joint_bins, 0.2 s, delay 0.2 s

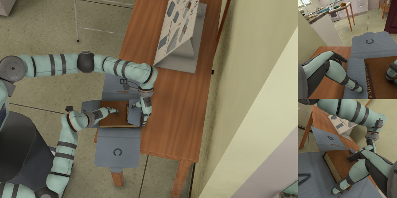R joints 90 13 -63 93 58 -78 81, 496 211 831, 7 24 -97, 73 64 21, 81, tips 13 -11 103, 18 88 105, 4 91 106. L joints 72 48 -20 65 122 -114 22, 631 246 838, -38 -14 -91, -69 70 18, 55, tips 15 7 104, 13 -84 105, 5 -36 63. Torso joints 117. Base. Camera 820 -365 2205, -11 45 -89, 97 24 1

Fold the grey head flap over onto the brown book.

128 128 128 128 128 128 128 231 128 128 128 128 128 128 128 128 128 128 128 128 128 128 128 128 173 127 127 128 128 128 128 128 128 128 128 128 128 128
